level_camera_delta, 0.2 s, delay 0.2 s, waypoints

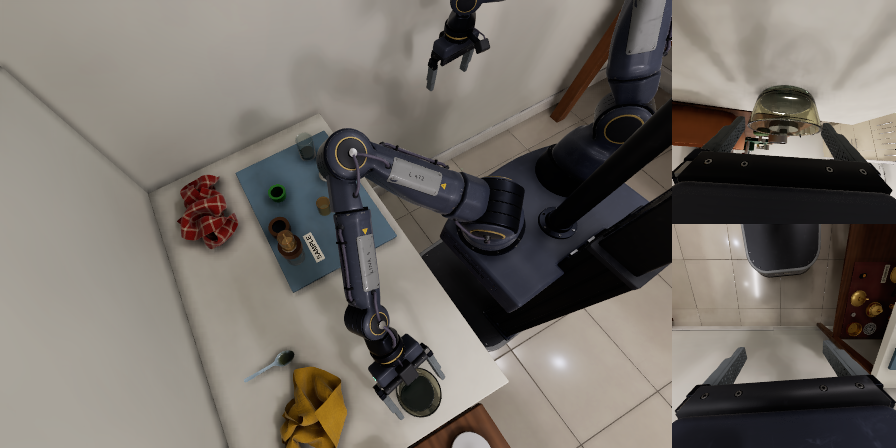R 248 696 785, 0 100 0, -84 0 -55, 110. L 101 819 -11, 47 67 -58, 78 -1 63, 110. Base. Camera 1667, -8 90 44, 100 9 0

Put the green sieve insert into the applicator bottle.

R500500500500500500500 L480450530500502500500 B500500500
